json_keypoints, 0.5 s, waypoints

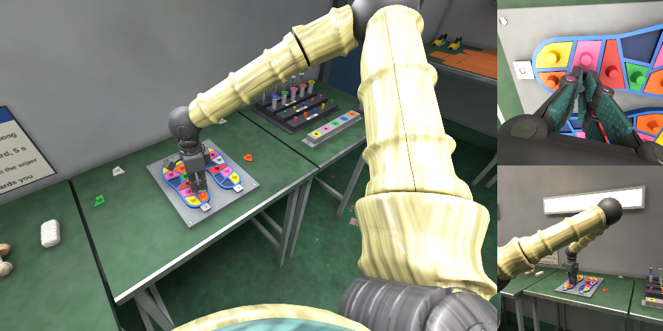R 649 -195 903, -1 0 -100, 97 -23 -1, 7. Base. Camera 120 -46 1481, 61 -39 -69, -54 -84 0
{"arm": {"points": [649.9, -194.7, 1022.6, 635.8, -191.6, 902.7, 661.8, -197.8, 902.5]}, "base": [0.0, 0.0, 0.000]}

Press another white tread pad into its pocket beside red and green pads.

{"arm": {"points": [650.0, -194.0, 1030.1, 628.5, -189.3, 910.3, 669.3, -198.6, 909.9]}}
